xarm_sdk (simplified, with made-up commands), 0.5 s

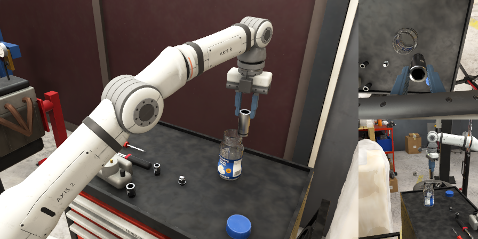R 395 608 1247, 0 1 -100, 100 -6 0, 31. Camera 493 -155 1621, -32 82 -47, 93 37 0
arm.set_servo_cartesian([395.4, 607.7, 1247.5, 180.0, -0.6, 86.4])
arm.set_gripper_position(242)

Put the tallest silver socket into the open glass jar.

arm.set_servo_cartesian([356.9, 642.6, 1242.2, 179.7, -1.8, 91.2])
arm.set_gripper_position(11)
